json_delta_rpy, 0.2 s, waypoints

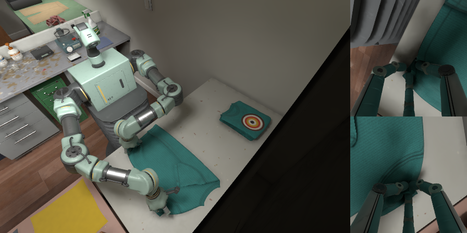R 698 -188 13, 27 0 -96, 48 -87 14, 2, tips 0 -9 142, 8 4 142, -8 5 142. L 331 -113 17, -24 0 -97, 48 87 -12, 21, tips 0 26 144, 14 -6 144, -14 -6 144. Base. Camera 896 -237 901, -48 39 -78, 69 72 -6

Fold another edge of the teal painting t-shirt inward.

{"right": {"position": {"x": 0.5, "y": -0.1, "z": -1.7}, "rotation": {"roll": -0.1, "pitch": 0.0, "yaw": 0.0}, "grip": 0.13, "thumb": {"thumb_x": 0.0, "thumb_y": 19.8, "thumb_z": -13.1}, "index": {"index_x": -26.0, "index_y": -14.3, "index_z": -22.2}, "middle": {"middle_x": 26.5, "middle_y": -15.4, "middle_z": -22.8}}, "left": {"position": {"x": 1.6, "y": 2.8, "z": -1.6}, "grip": 0.28, "thumb": {"thumb_x": 0.0, "thumb_y": 2.6, "thumb_z": 2.2}, "index": {"index_x": 10.4, "index_y": -8.3, "index_z": 2.3}, "middle": {"middle_x": -11.6, "middle_y": -8.5, "middle_z": 2.8}}}
